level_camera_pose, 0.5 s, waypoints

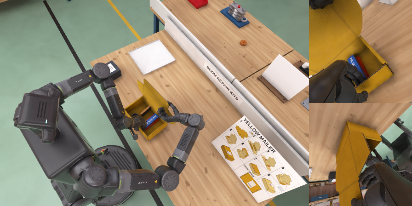R 76 1000 504, -53 1 85, -52 79 -33, 40, tips 15 19 125, 21 74 126, 4 74 125, -13 75 122, -27 77 109. L -76 1202 444, -3 100 -2, -80 -4 -59, 19, tips 15 -30 124, 21 -64 125, 4 -64 125, -13 -65 121, -28 -67 109. Base. Camera 2060, 1 89 46, 100 -1 0
R519750376447501585448579467040t500500500i500500500m500500500r500500500l500500500 L481800361497600498420496441019t500500500i500500500m500500500r500500500l500500500 B500500500

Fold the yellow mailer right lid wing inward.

R519751376446501584452582469040l500501500 L481800361497600498419497441011t500496500i500505500m500504500r500505500l500505500
